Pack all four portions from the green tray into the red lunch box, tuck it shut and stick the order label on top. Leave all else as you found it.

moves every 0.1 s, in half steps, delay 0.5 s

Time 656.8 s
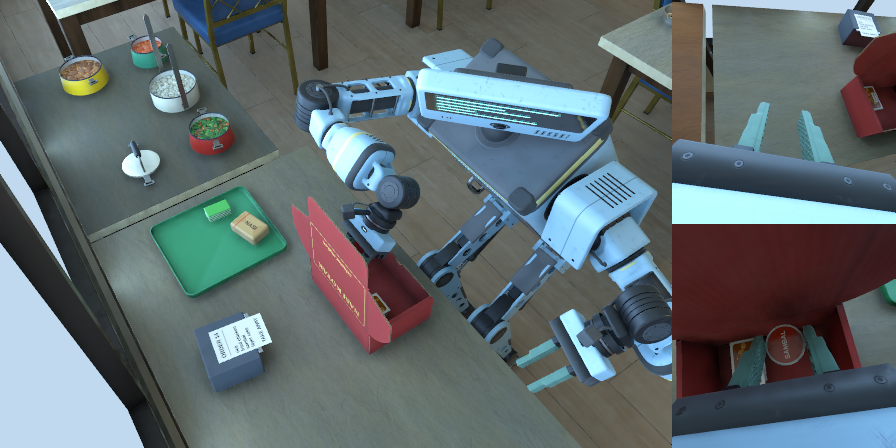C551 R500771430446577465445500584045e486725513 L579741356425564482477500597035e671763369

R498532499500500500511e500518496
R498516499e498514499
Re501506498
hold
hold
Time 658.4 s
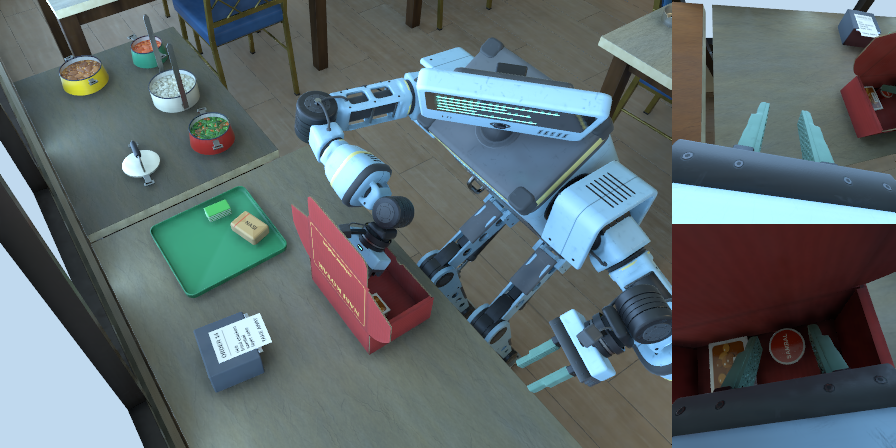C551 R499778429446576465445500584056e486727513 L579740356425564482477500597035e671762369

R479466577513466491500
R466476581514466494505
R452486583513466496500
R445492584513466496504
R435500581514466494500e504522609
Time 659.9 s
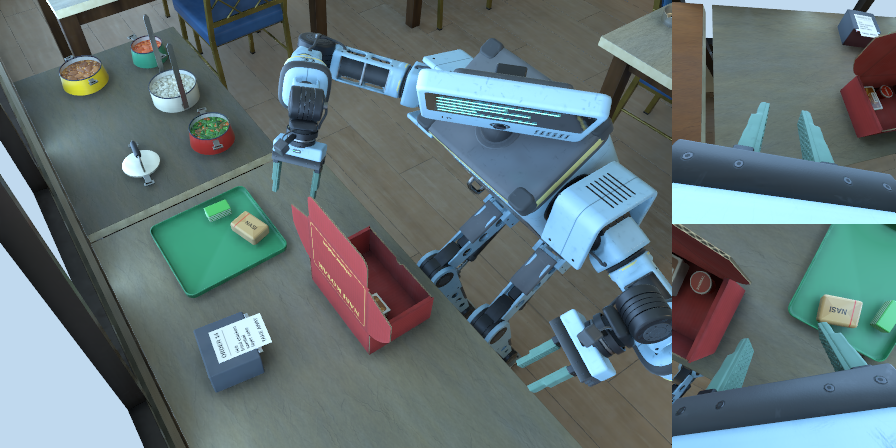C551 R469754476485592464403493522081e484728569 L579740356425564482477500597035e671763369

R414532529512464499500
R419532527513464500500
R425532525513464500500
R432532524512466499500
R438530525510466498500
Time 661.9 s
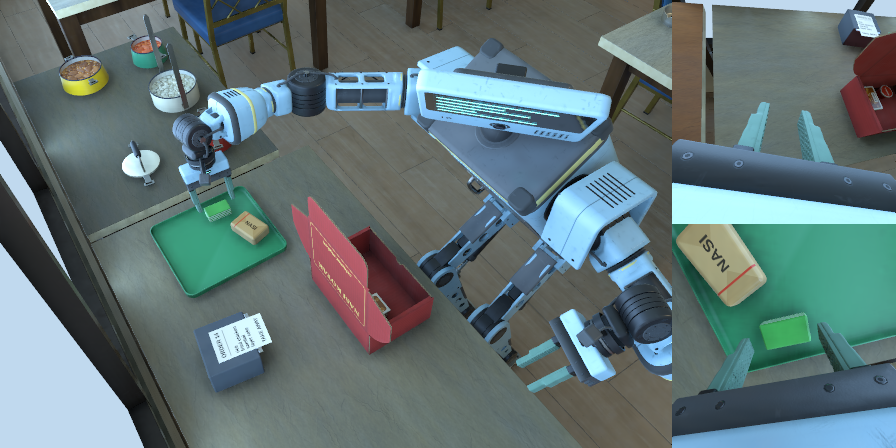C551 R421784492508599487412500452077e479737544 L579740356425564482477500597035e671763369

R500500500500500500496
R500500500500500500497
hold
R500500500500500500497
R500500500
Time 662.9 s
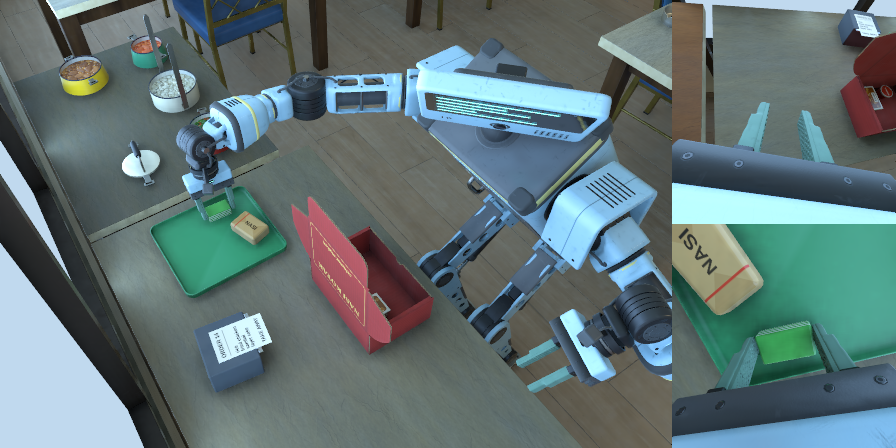C551 R421789491508599487412500452065e479739544 L579740356425564482477500597035e671763369

hold
R500474500
R500448500
R505432498499504502500
R516434495500506500500
R544440484500514500500
R574450472500522500500
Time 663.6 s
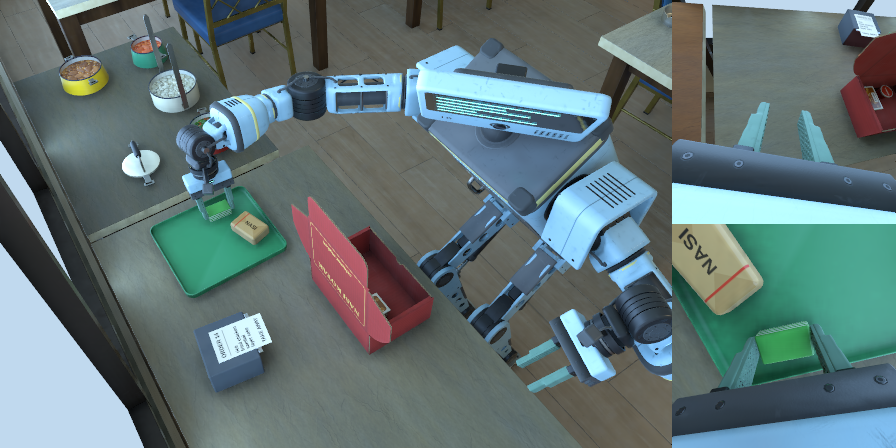C551 R421789491508599487412501452060e479738544 L579740356425564482477500597035e671763369

R590456471500528500500e507482557
R597460472500530500500e510480552
R599466476500530500500
R600468479498530499500
R602474479498532499500
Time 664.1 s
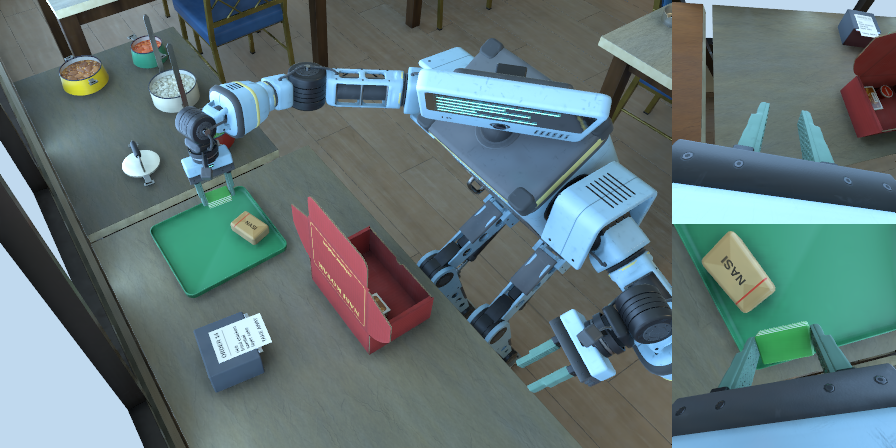C551 R428772489506599486409500459060e480732550 L579741356425564482477500597035e671763369

R602476479498532499500
R605480479501532498500
R606482477501532498500
R604486471500532500500e501476485
R602490466498532499500
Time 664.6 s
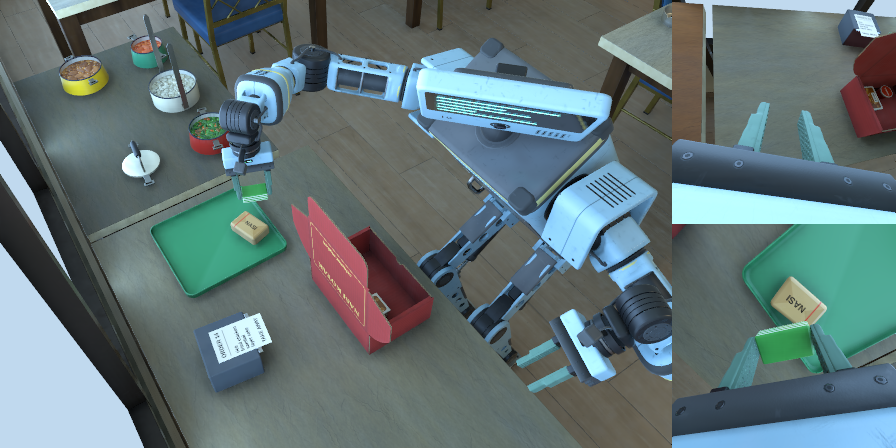C551 R454763483502599485401499485060e482728561 L579741356425564482477500597035e671763369

R598496460498534499500
R596500452501534498500
R589504442501534498500
R586506436500536500500e501472418
R581510431500536500500e509468406
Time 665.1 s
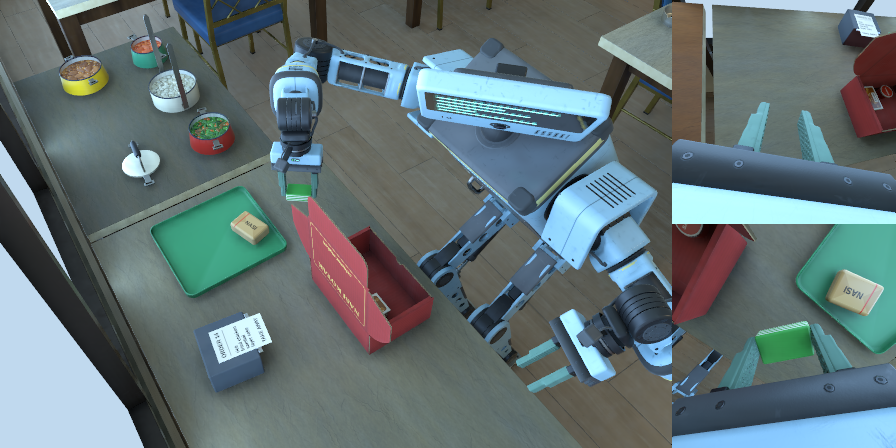C551 R482758477497599485401499515060e482723559 L579741356425564482477500597035e671763369

R577510427498536499500
R571512421498538499500
R565508419500538500500
R563506415500536500500
R558504411500536500500e547482396
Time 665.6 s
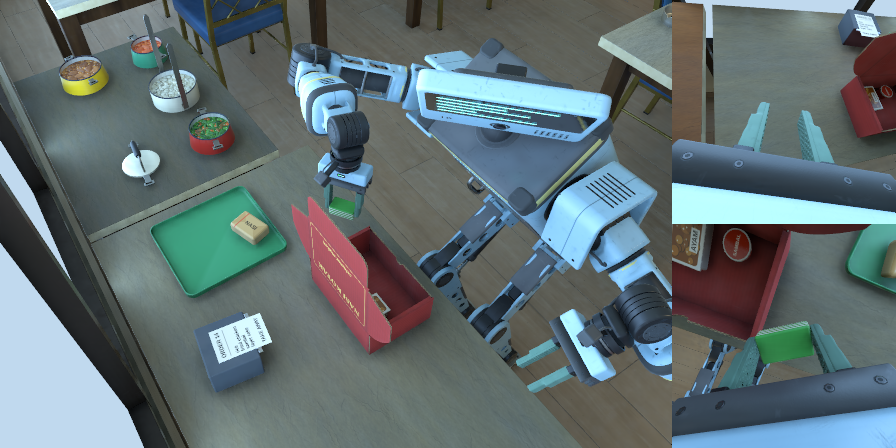C551 R506759463492599487411499545060e482716538 L579740356425564482477500597035e671763369

R551496407498534499500e555480403
R542490411497530501500
R523492445499518502500
R507498481
R498500499498502499500
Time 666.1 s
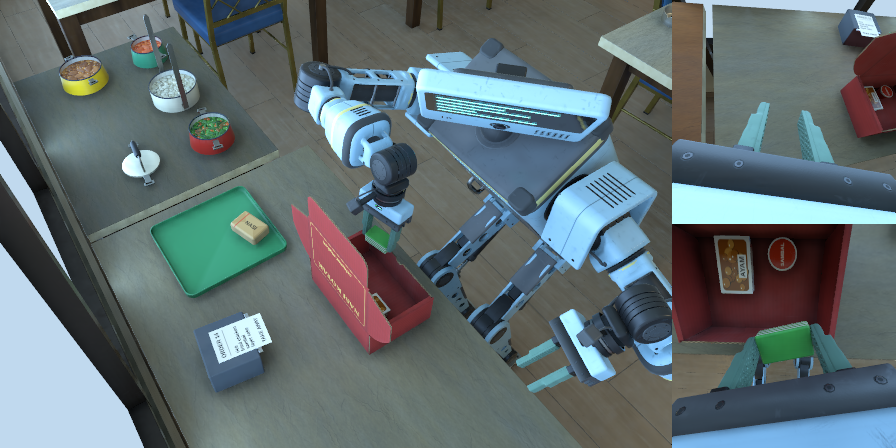C551 R525762441489599490431499572060e492712509 L579741356426564482477500597035e671763369

hold
hold
R495530497
R490562497
R487576498
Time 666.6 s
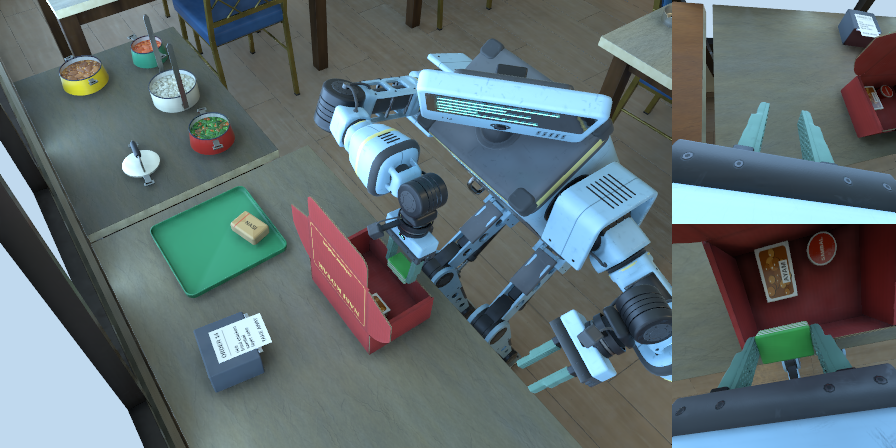C551 R532761427487599492445499584060e500709497 L579741356425564482477500597035e671763369

R488572496
R493564496
R495554497
R498544499
R497538501
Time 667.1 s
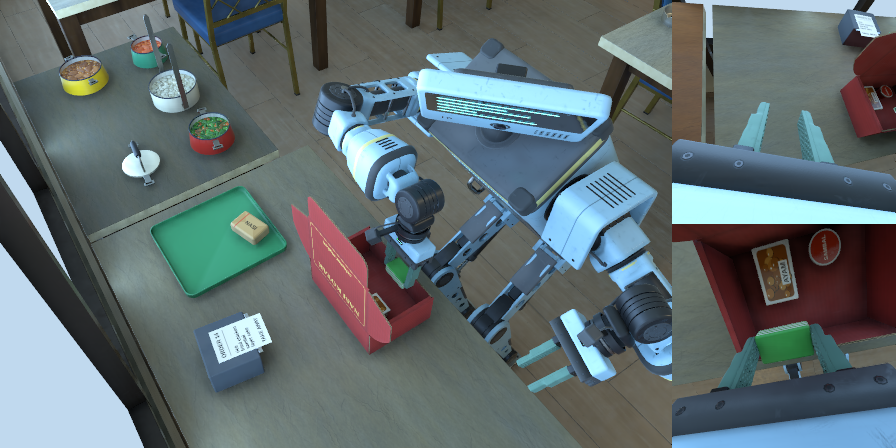C551 R531769426487599492446500584060e498715497 L579740356425564482477500597035e671763369

R500534500
R500530500500500500510
R502518501
R500506500
hold
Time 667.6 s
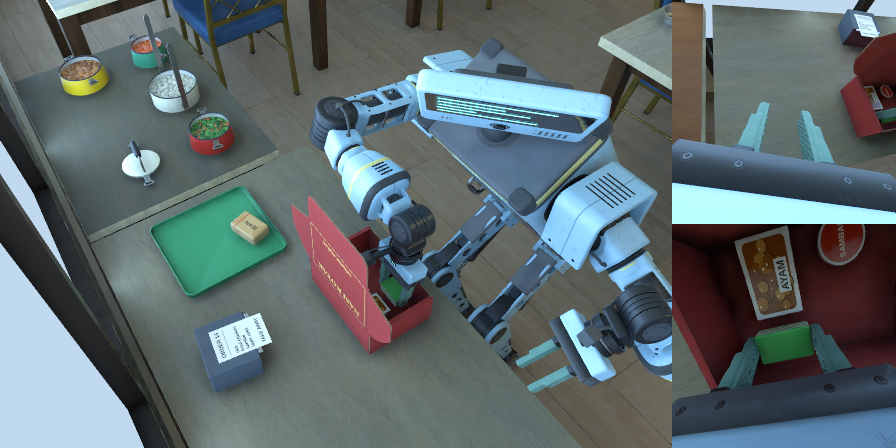C551 R529784425487599492446500584060e496723495 L579740356425564482477500597035e671763369

hold
hold
R500472500
R500444500
R500422500
R500414500500498500500
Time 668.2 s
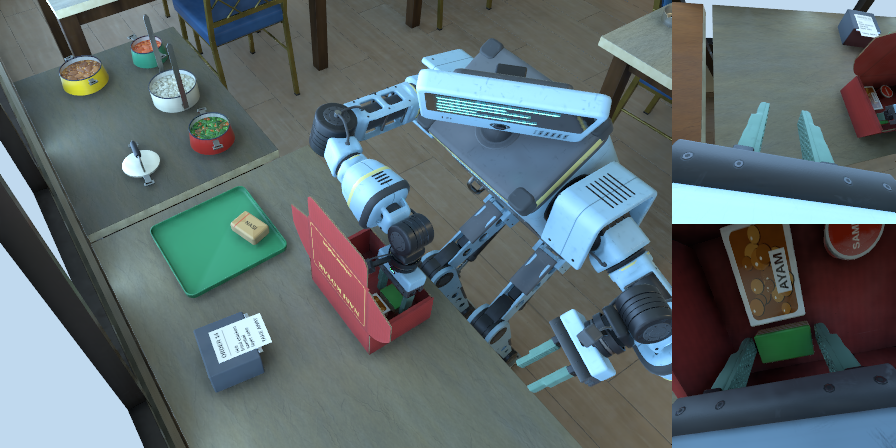C551 R529789425487599492446500584070e496725495 L579740356425564482477500597035e671763369

R499410506497490501500e504448520
R500414518496482500500
R497428528496474500500
R492444534494466499500
R485456539493464501500
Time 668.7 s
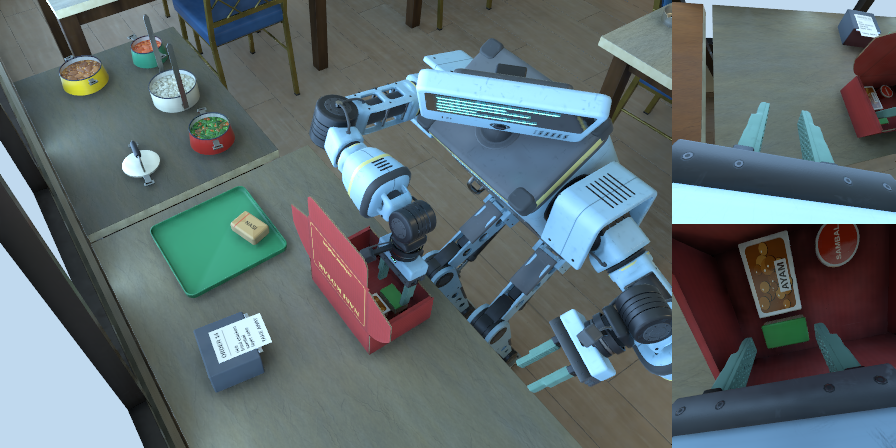C551 R529774425487599491445500584070e497718496 L579740356425564482477500597035e671763369

R478464545493464501503
R470472547496462500500
R463476551496462500503
R458482553495464502500
R453486555495464502500
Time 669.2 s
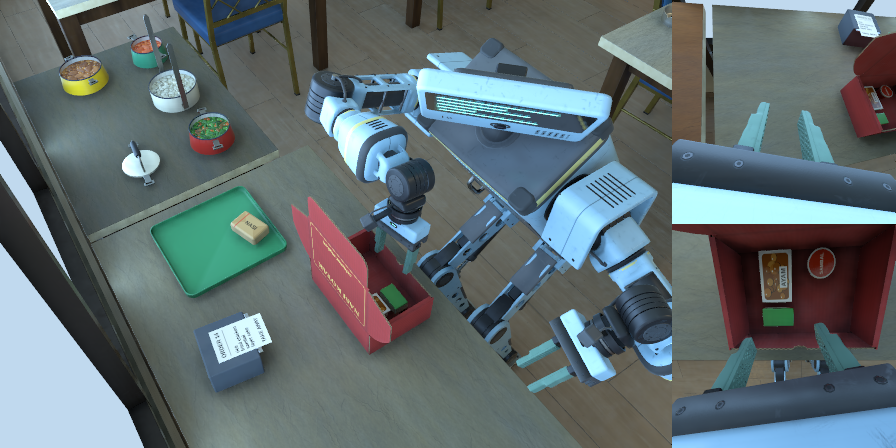C551 R527756433490598483426504567070e493710508 L579741356425564483477500597035e671763369

R446492558496462500500
R441496560497462501503
R438500561497464501500
R434504561497464501500
R429508561497462501500e496532580
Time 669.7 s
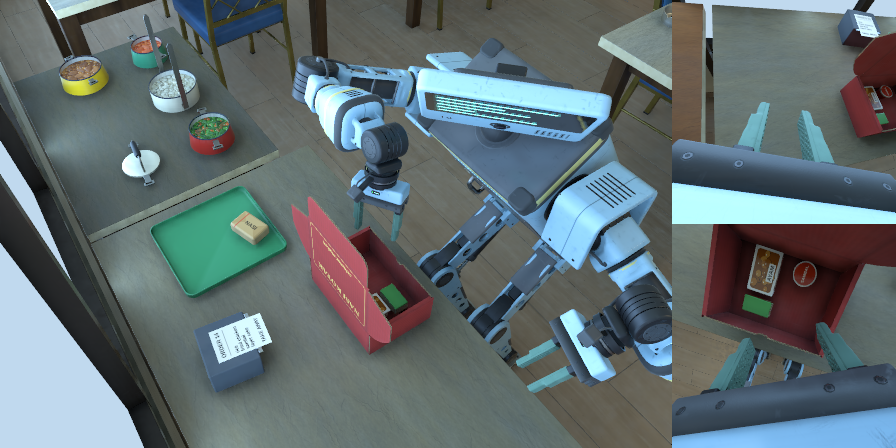C551 R517750447496597475407506537074e485714527 L579740356425564483477500597035e671763369

R426512559497462501500e501528574
R420516556496462503500
R416520552496462503503
R413522544497462501500
R411528536499462502504
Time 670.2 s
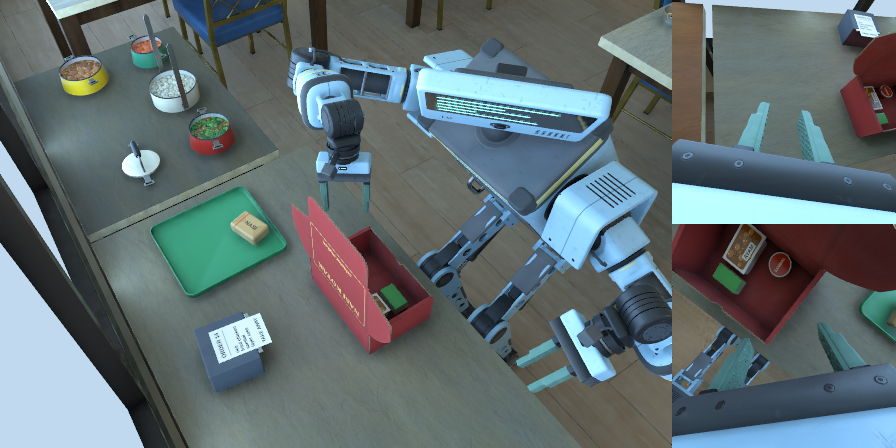C551 R500750463505596472400506503077e481723549 L579741356425564483477500597035e671763369

R411532527499462502500
R412534519497462501500
R414536511496462503500
R416538507498462504500
R420538504499462502500
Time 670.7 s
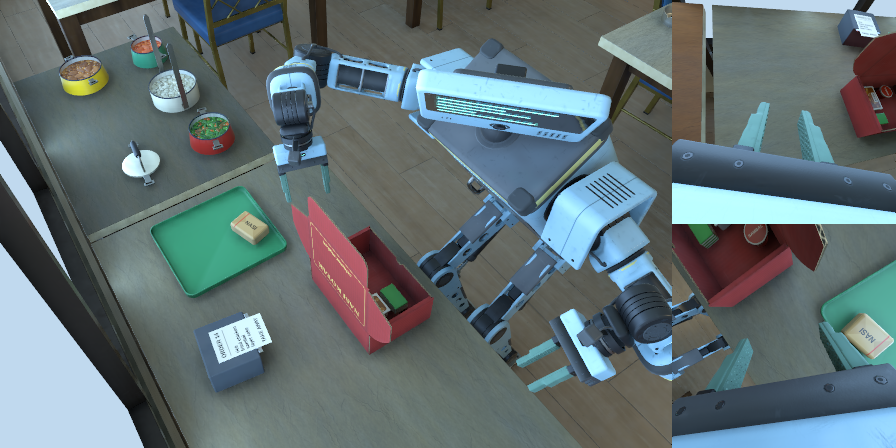C551 R477756475513595472405504469081e481731562 L579740356425564482477500597035e671763369

R425538503497462501500
R429536503496462503500
R436534504498464504500
R460520500499478502500
hold
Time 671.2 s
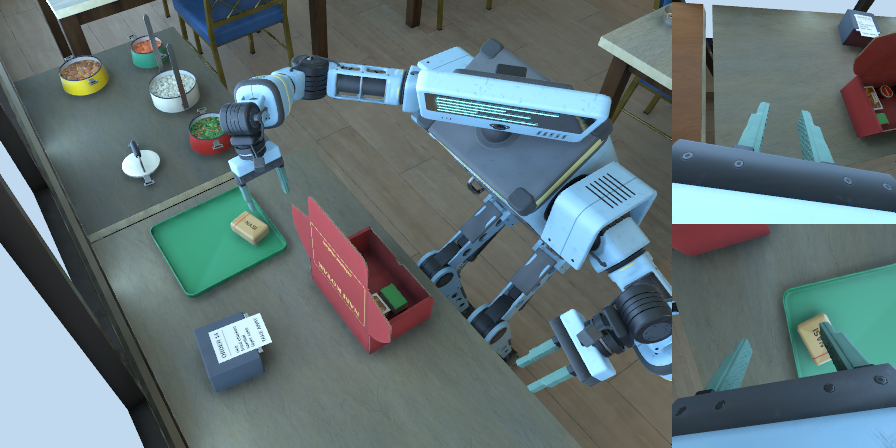C551 R454765478522595476422502438081e480736555 L579740356425564482477500597035e671763369

R498498499
R500498500501500503500
R500500500
hold
R500504500500500500495
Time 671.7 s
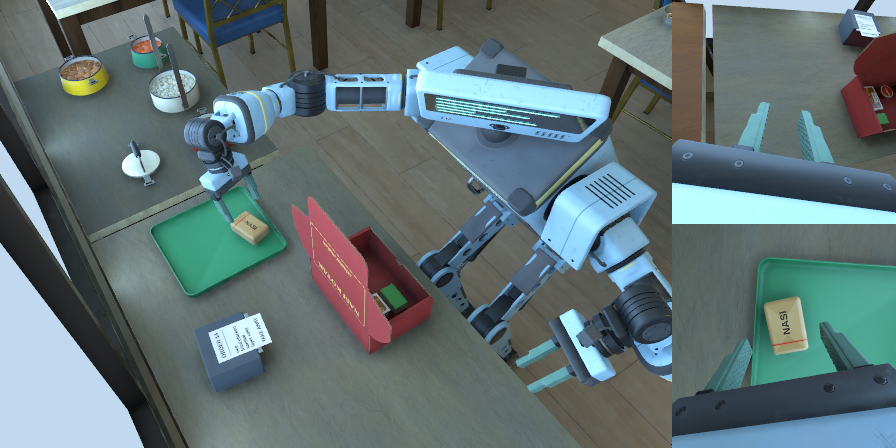C551 R441772479527594480439500421081e479737543 L579741356425564482477500597035e671763369

R501526498500502500500
R502548496500504500496
R504552496500504500500e501518512
R507544495500502500495
R508538493
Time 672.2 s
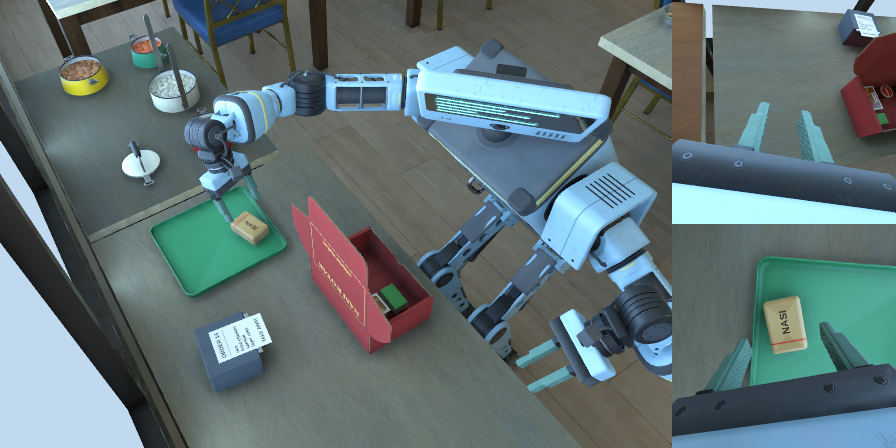C551 R441772479526595480439500421076e479737544 L579740356425564482477500597035e671763369

R508534493
R504520496
R503506499
hold
R500500500500500500496
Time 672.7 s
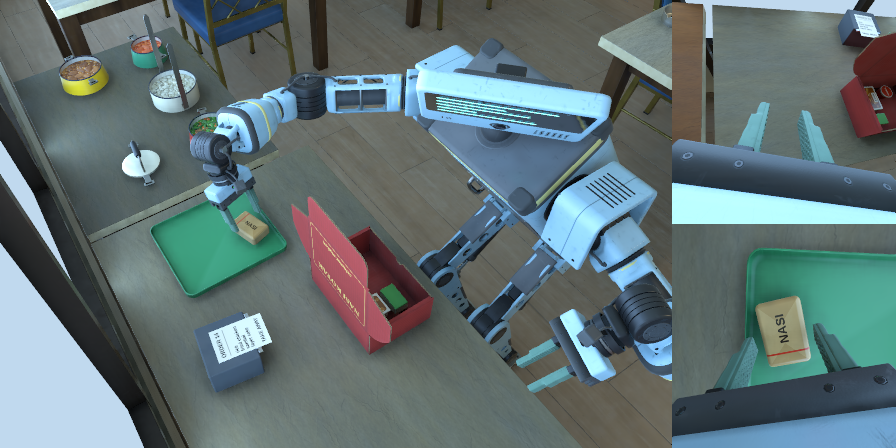C551 R442784477525595480437500423067e479742546 L579740356425564482477500597035e671763369

hold
R500500500500500500496
hold
R500500500500500500496
hold
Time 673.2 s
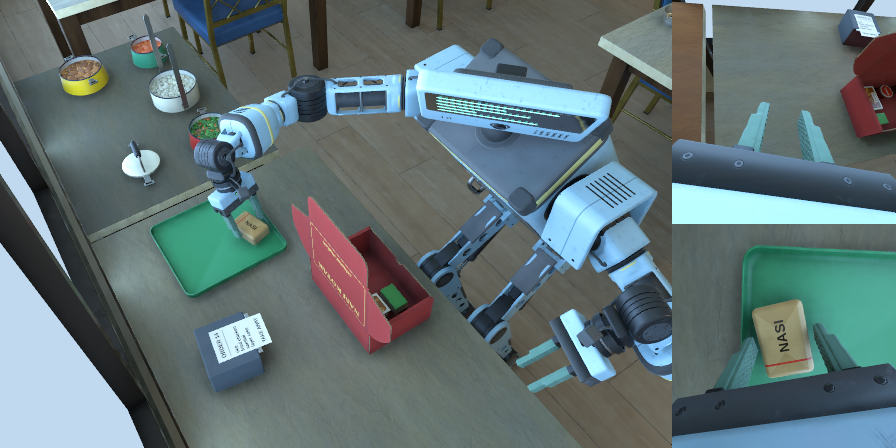C551 R443786477525595479437500423063e479743546 L579740356425564482477500597035e671763369

R500500500500500500496
hold
R500500500500500500496
hold
hold
